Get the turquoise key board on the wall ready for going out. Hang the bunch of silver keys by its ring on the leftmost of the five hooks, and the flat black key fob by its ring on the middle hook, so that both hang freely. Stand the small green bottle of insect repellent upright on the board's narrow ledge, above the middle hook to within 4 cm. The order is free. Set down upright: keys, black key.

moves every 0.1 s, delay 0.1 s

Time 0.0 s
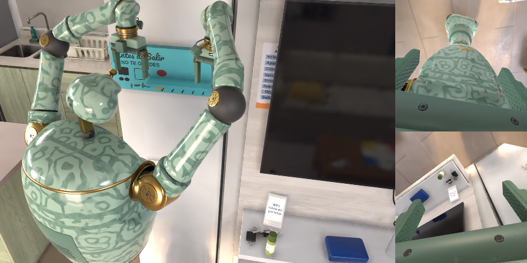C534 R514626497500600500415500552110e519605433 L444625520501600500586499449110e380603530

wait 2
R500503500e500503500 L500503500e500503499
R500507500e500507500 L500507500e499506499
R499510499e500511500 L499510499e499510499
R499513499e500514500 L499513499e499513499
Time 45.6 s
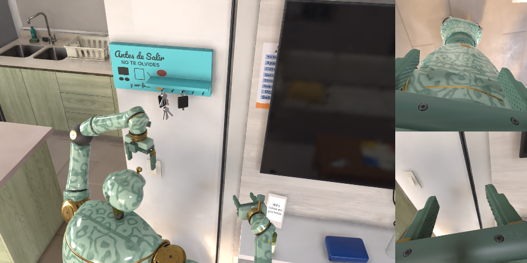C534 R554769513478519596597502522066e544773391 L444725520501600500586499449110e382703539

R534534473503502500500
R534536473503502500500
R534536474503502499500
R534538475
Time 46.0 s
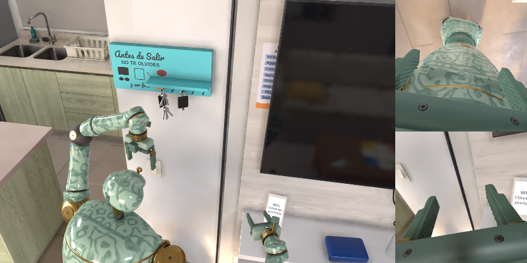C534 R568783501480514597598502520066e540777387 L444725520501600500586499449110e382703539

R533540476500502499500
R532542479498502499500e503504505
R529545482497502499500e508502510
R526548487496502499500e512495515
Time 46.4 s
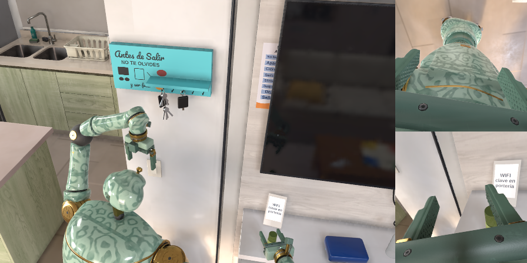C534 R582801492483515597598501517066e542779389 L444725520501600500586499449110e382703539

R523550490495502498500e517488520
R519544493496501498500
R514536495497501499500
R508519498
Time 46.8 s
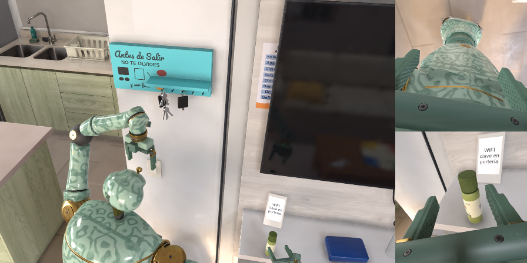C534 R591820488484520597599500516066e548775398 L444725520501600500586499449110e382703539

hold
hold
hold
hold
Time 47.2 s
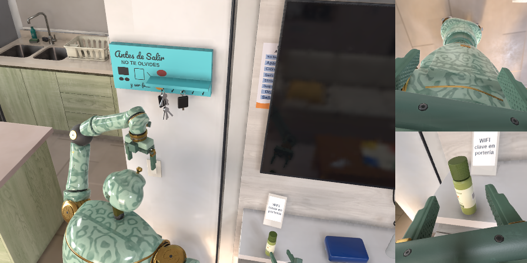C534 R592823487485521597599500515066e549775399 L444725520501600500586499449110e382703539

hold
R499508509
R498517518
R497524527e513502529
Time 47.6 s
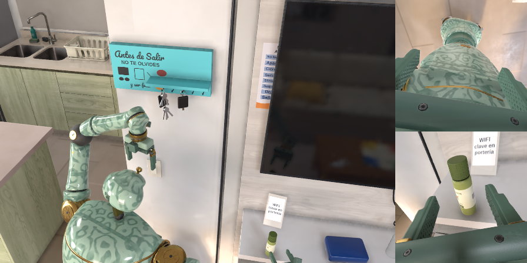C534 R592826491485521597599500515066e551774403 L444725520501600500586499449110e382703539

R496525530e511510529
R495523531
R495518530
R496511528
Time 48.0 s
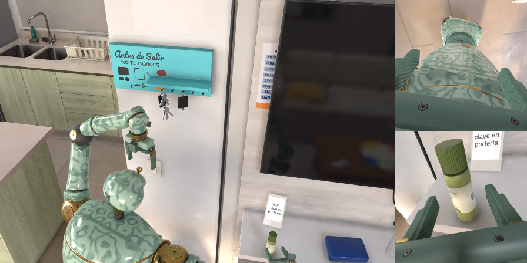C534 R590836503485521597599500515066e555778415 L444725520501600500586499449110e382703539

R496508525
R496504519500500500500
R497502514
hold
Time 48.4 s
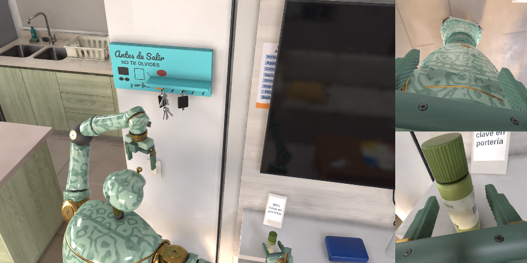C534 R589838512485521597599500516066e557780421 L444725520501600500586499449110e382703539

R500500502
hold
hold
R499499500500500500470
hold
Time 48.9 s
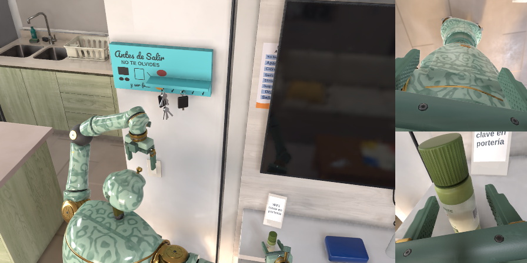C534 R589838513485521597599500515065e557780421 L444725520501600500586499449110e382703539

hold
hold
hold
R500499500500500500497
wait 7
R499498499500500500492
